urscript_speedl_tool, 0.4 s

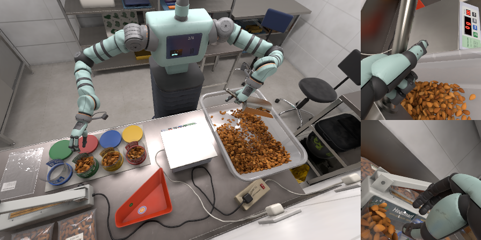R -393 699 310, -6 84 -54, -21 -54 -82, 24, tips 13 21 105, 18 58 105, 3 58 105. L 317 600 527, -1 98 22, 52 -18 84, 0, tips 58 -77 68, 19 -38 48, 5 -37 45. Base. Camera 838, 6 82 56, 100 -7 0

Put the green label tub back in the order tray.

speedl(in_tool([-0.062, 0.048, 0.037, 0.27, -0.31, 0.52]), a=5) # right
rq_move(178) # right
set_thumb([0.000, 0.000, 0.000]) # right
set_index([0.000, 0.000, 0.000]) # right
set_middle([0.000, 0.000, 0.000]) # right
speedl(in_tool([-0.001, -0.001, 0.000, 0.00, 0.00, 0.00]), a=5) # left
rq_move(255) # left
set_thumb([0.000, 0.000, 0.000]) # left
set_index([0.000, 0.000, 0.000]) # left
set_middle([0.000, 0.000, 0.000]) # left
set_base([0.000, 0.000, 0.000])
